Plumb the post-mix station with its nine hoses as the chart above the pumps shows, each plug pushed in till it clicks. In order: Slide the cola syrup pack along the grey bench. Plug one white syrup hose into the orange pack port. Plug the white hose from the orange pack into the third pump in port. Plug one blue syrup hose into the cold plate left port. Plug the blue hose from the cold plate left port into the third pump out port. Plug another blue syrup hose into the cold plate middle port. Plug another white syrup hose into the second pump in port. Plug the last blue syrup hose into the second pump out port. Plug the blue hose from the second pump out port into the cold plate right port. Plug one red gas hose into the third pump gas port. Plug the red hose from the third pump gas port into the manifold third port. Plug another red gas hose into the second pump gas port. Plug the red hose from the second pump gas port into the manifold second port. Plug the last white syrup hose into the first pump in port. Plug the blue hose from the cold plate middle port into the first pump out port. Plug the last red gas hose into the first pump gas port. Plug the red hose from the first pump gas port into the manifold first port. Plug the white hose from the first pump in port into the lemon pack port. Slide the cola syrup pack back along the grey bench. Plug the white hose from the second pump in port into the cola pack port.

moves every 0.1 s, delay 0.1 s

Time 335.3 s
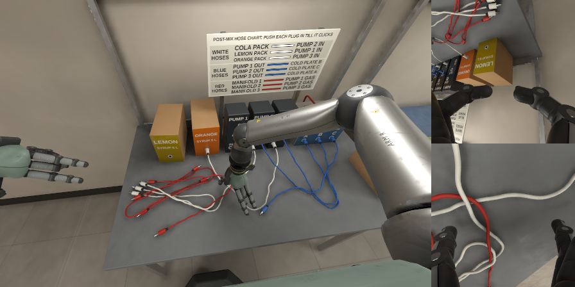C548 R518674333491598484563493423126t500425645i523602630m500574647r477602630e580558325 L390602325531574560411500546025t500522629i523399630m500479630r477399631e357549207

R496496505501497501500t500509500m500491500
R495496506501497501500t500510499m500490499
R495496506501497501500t500510499m500490499
R496497506501497501500t500508499m500490499
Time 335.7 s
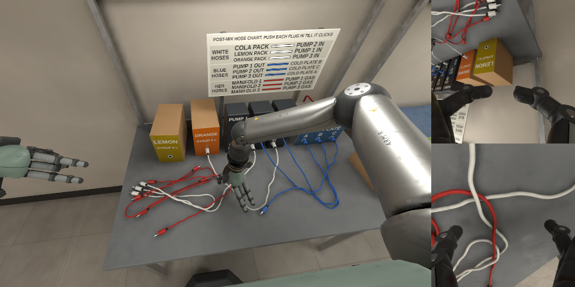C548 R516673336491598484567495426111t500435645i523602630m500563647r477602630e578557325 L390602325531574560411500546025t500522629i523399630m500479630r477399631e357549207

R496497506501497501500t500507500m500489500
Rt500506500m500489500
R500499500501500501500t500506500m500488500
Rt500507500m500488500
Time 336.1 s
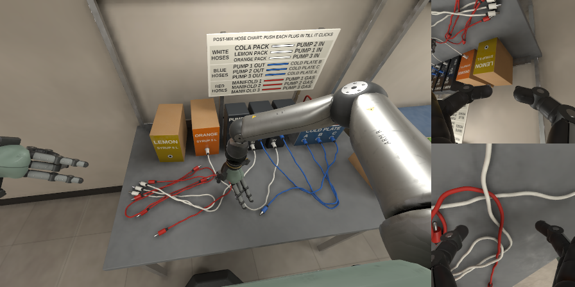C548 R514672338490598485569496428090t500443645i523602630m500550646r477602630e577557325 L390602325531574560411500546025t500522629i523399630m500479630r477399631e357549207

Rt500508500m500488500
R501499499t500509500m500488501
Rt500509500m500488500
Rt500509500m500488500
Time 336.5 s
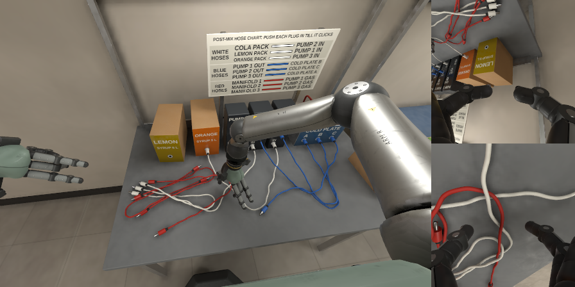C548 R514672338490598486569497427068t500451645i523602630m500536647r477602630e577557325 L390602325531574560411500546025t500522629i523399630m500479630r477399631e357549207

Rt500509500m500488500
Rt500509500m500488500
Rt500510500m500489500
Rt500511500m500495500
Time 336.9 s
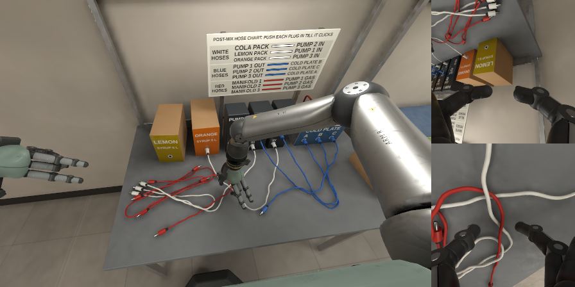C548 R514672338490598486569497427045t500460645i523602630m500522647r477602630e577557325 L390602325531574560411500546025t500522629i523399630m500479630r477399631e357549207

Rt500512500m500496500
Rt500512500
Rt500512500
Rt500503499m500496499
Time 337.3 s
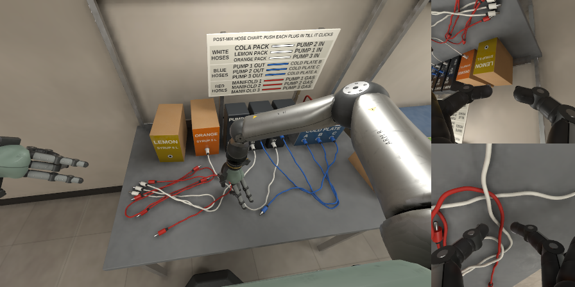C548 R514672338490598486569497427027t500473645i523602630m500517647r477602630e577557325 L390602325531574560411500546025t500522629i523399630m500479630r477399631e357549207

Rt500511496i500499501m500482493r500498501
Rt500503500i500500499m500500499r500500499
Rt500504500m500504501
Rt500500501m500507503
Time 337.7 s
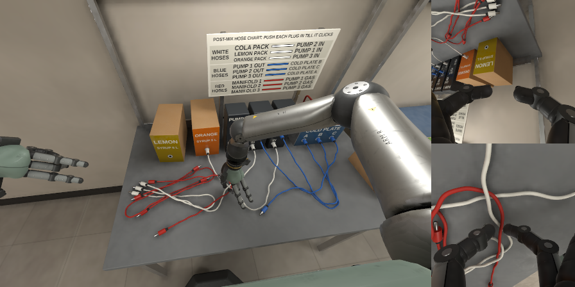C548 R514672338490598486569497427012t500480644i523601631m500509644r477599633e577557325 L390602325531574560411500546025t500522629i523399630m500479630r477399631e357549207

Rt500509497i500501499m500487495r500502498
Rt500500501i500504496m500502501r500504496
Rt500500501i500504496r500504496
Rr500507494
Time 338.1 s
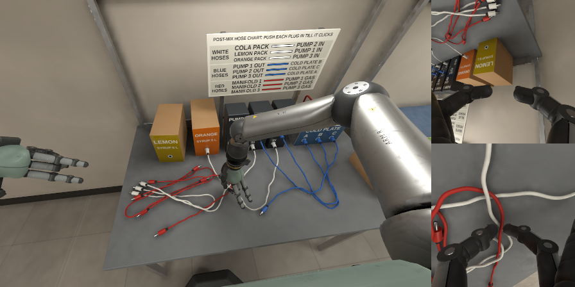C548 R514672338490598486569497427009t500483644i523598633m500509644r477597634e577557325 L390602325531574560411500546025t500522629i523399630m500479630r477399631e357549207

hold
R502503499500499500500r500504496
R504509500500498500500i500504496
R505513500500498500500
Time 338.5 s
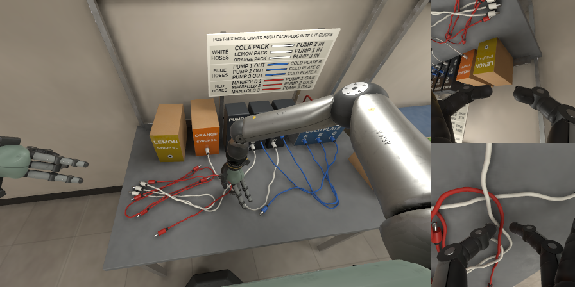C548 R514673338490598486569497428017t500481645i523598633m500516647r477602629e577557325 L390602325531574560411500546025t500522629i523399630m500479630r477399631e357549207

R504513500500498500500
R503511499
R502510499i500504496
R502509499
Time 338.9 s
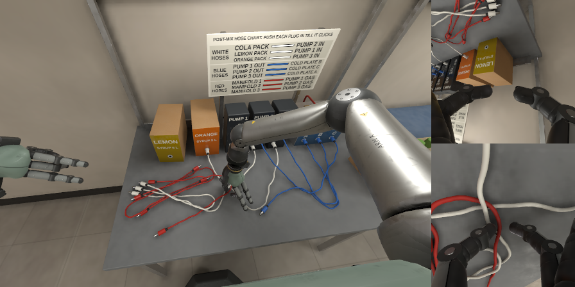C548 R516679338490598485571496430017t500481645i523598633m500516647r477602629e576560325 L390602325531574560411500546025t500522629i523399630m500479630r477399631e357549207

R502508499
R503508498
Ri500504496
hold
